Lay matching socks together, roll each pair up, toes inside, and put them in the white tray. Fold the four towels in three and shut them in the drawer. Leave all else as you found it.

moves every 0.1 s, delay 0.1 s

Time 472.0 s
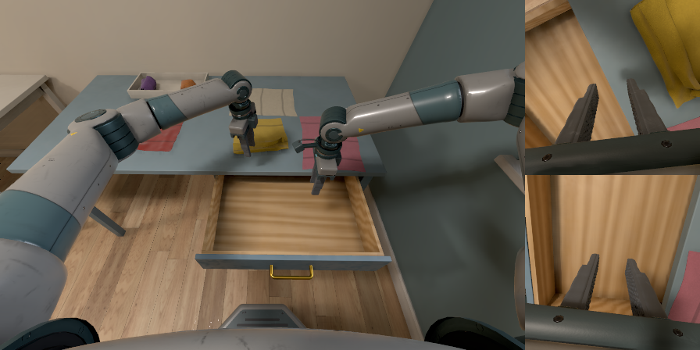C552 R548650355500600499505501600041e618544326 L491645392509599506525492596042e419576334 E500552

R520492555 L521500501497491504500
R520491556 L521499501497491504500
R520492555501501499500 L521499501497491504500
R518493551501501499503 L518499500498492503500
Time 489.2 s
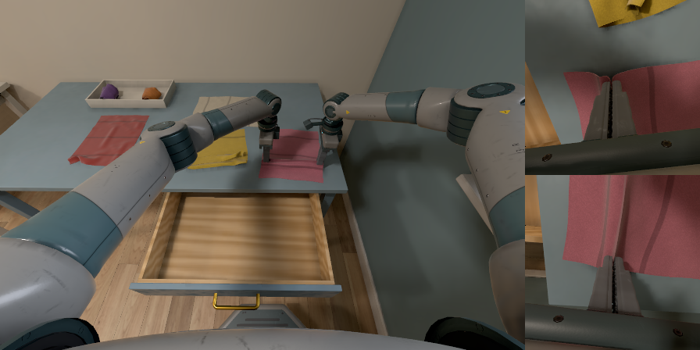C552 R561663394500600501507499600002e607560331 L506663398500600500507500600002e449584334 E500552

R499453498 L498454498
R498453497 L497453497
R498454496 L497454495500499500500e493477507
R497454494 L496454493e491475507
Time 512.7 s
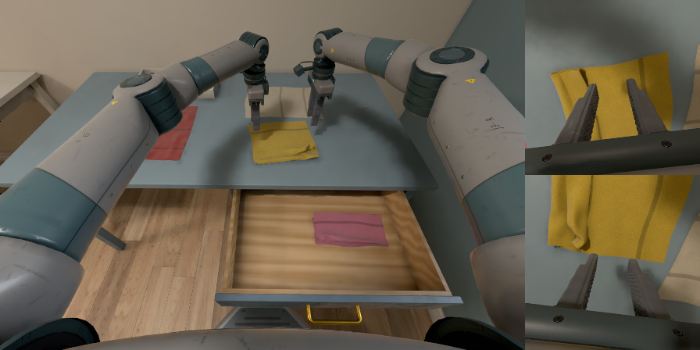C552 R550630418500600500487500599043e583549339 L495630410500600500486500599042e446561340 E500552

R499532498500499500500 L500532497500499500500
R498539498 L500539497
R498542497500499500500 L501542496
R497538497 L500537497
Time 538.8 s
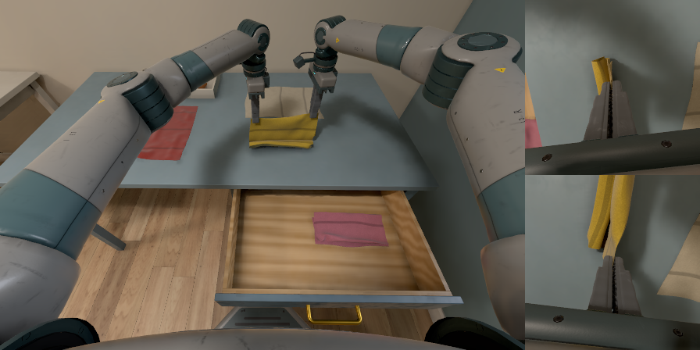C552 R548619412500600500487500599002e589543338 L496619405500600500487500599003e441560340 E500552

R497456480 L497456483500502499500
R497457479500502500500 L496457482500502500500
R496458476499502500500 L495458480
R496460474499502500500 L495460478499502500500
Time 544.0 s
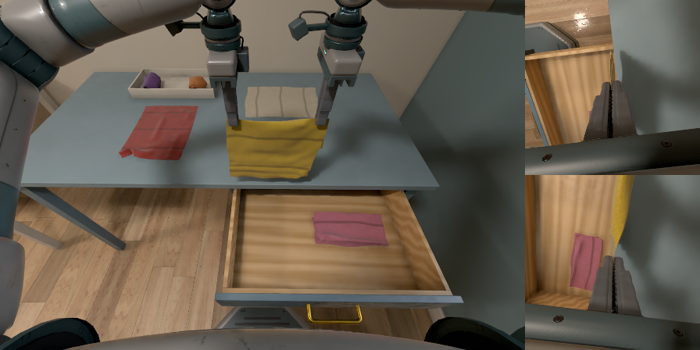C552 R538583356500600500499500600002e615513321 L485583355500600500498500600003e405533332 E500552

hold
hold
hold
hold
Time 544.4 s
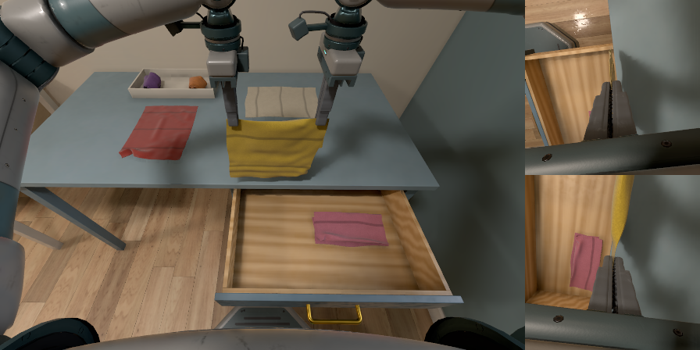C552 R538583356500600500499500600002e615513321 L485583355500600500498500600003e405533332 E500552

hold
hold
hold
hold
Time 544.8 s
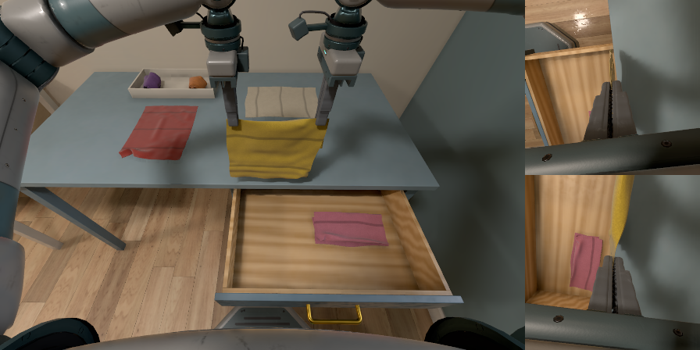C552 R538583356500600500499500600002e615513321 L484583355500600500498500600003e405533332 E500552

hold
B498497500
B493490500
B487480500
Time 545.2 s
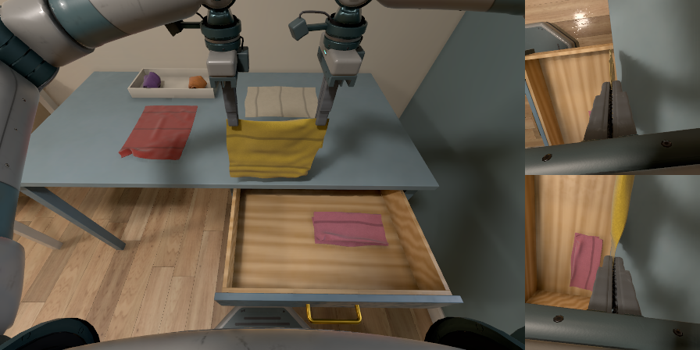C553 R538583356500600499499501600002e616513321 L485583355500600500498500600003e405533332 E500552

B481471501
B476463501
B471456500
B467450500
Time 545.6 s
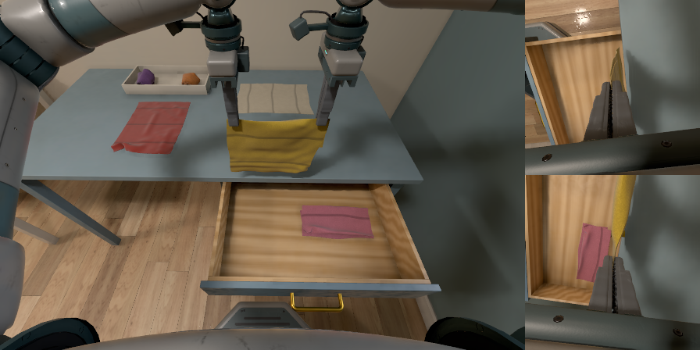C552 R538583355500600500499500600002e614513322 L485583355500600500498500600003e403533333 E500552

B465446501
L500499499 B464444502
B463443501
B463443501
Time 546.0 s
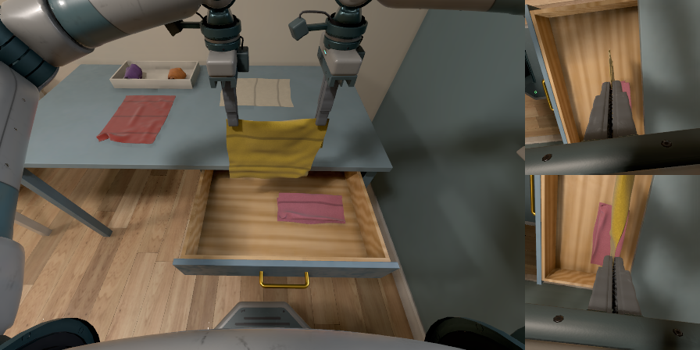C552 R538583356500600500499500600002e613513323 L484583355500600500498500600003e402533334 E500552

B464445501
B467450501
B470455500
B475462500
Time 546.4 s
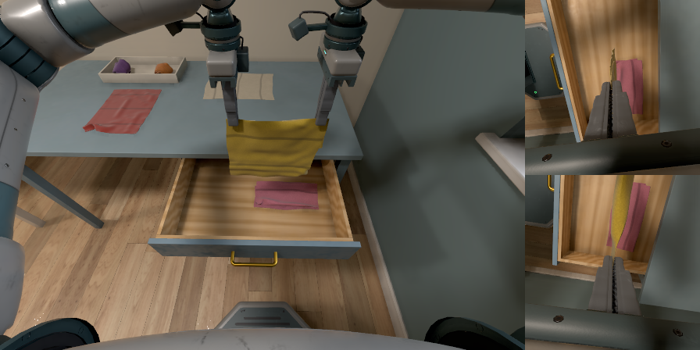C552 R538583356500600500499500600002e612514323 L484583355500600500498500600003e401533334 E500552

B480470501
B486479500
B492488500
hold
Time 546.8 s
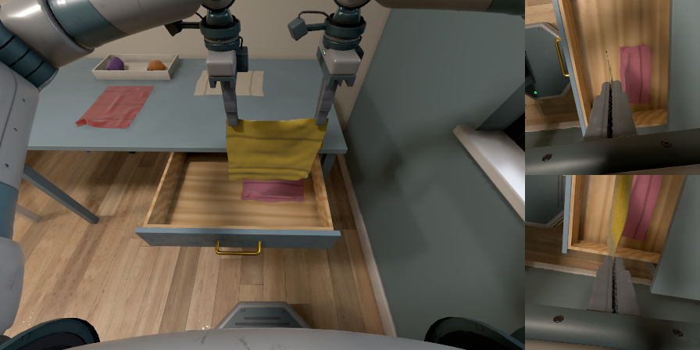C552 R537583356500600500499500600002e613514322 L484583356500600500498500600003e403533333 E500552

hold
hold
hold
hold
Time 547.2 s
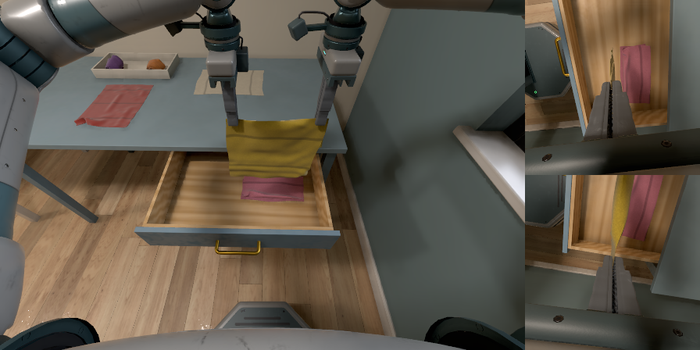C552 R538583356500600499499501600002e616513321 L484583355500600500498500600003e405533332 E500552

hold
hold
hold
hold
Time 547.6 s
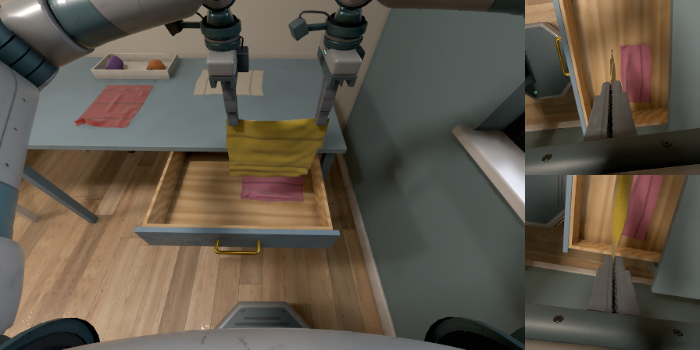C552 R538583356500600500499500600002e615513321 L484583355500600500498500600003e405533332 E500552

R500506499 L500506498
R500513498 L500513498
R501525498 L501525498
R501533498 L501533499
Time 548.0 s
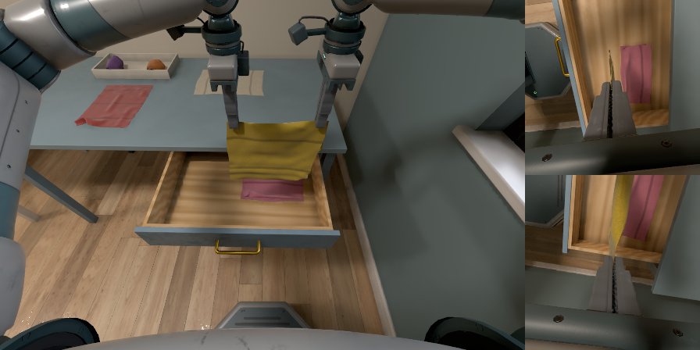C552 R538586356500600500499500600002e616514321 L485586355500600500498500600003e405534332 E500552

R501539498 L501539498
R501541498 L501540498
R501541498e501521506 L502541498
R501540498 L502541498
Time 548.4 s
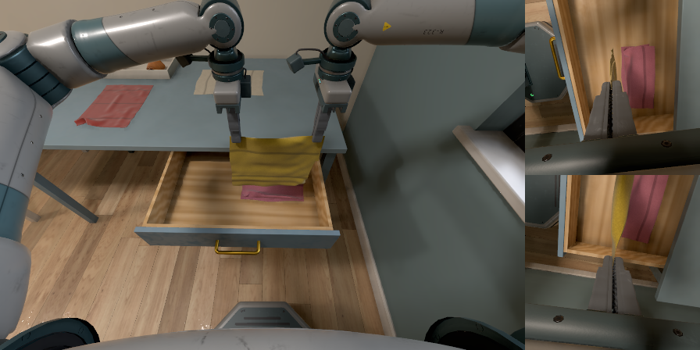C552 R539599355500600499499501600002e616521323 L485599355500600500498500600003e404541333 E500552

R502541498 L502541498
R501540499 L501541497500501499500
R502541498 L501540498
R501540498 L501539498e500523499
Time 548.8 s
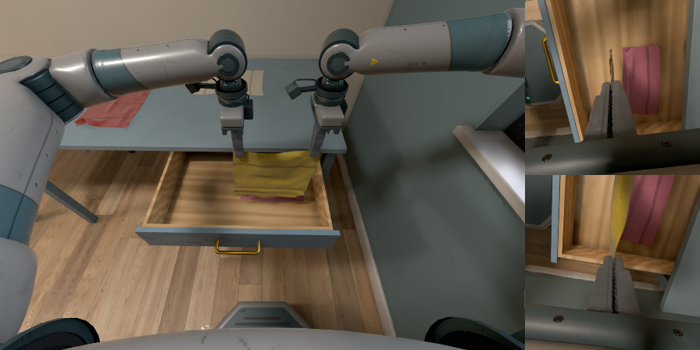C552 R539613355500600499499501600002e617528325 L486613355500600500498500600003e404550333 E500552

R501534498501500500500 L501534498e500518499
R501526498 L501526498
R500515498 L500515499
L500506499
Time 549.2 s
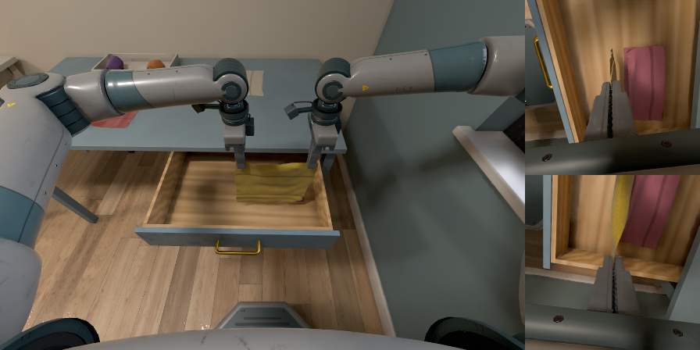C552 R540624355500600500499500600002e617535326 L486624354501600499499501600003e404557333 E500552

hold
R500500499
hold
hold
hold
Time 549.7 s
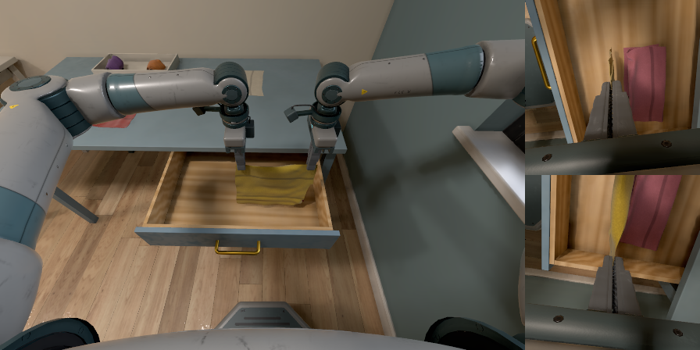C552 R540625355500600500499500600002e617537327 L486625354501600500499500600003e404558333 E500552

hold
R500499499 L500499499
R500499500
hold
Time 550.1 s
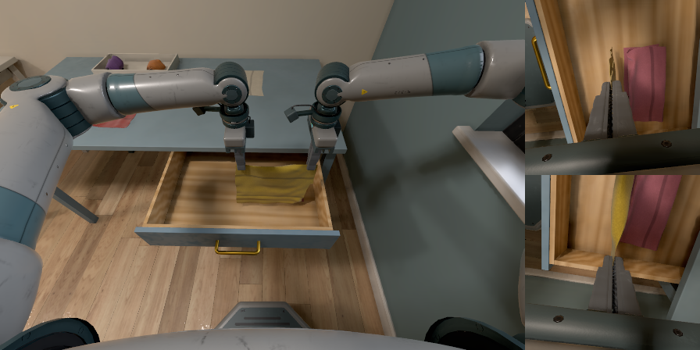C552 R540625355500600500499500600002e617537326 L486625354501600500499500600003e404558333 E500552

hold
L500499499
hold
hold
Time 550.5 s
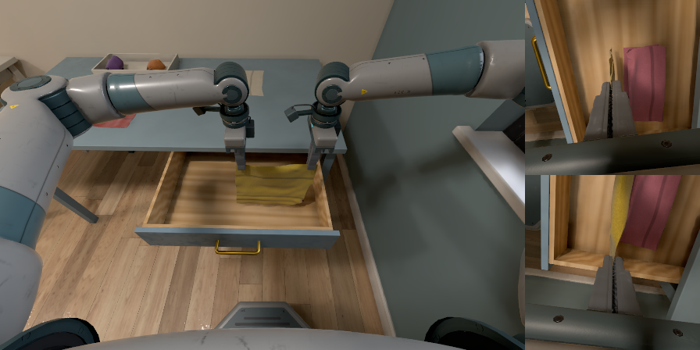C552 R540625355500600500499500600002e617537326 L486625354501600500499500600003e404558333 E500552

R500503497 L500504498
R500508494 L500509496501501501500
R500515491 L500516492
R500520487499500500500 L501520488
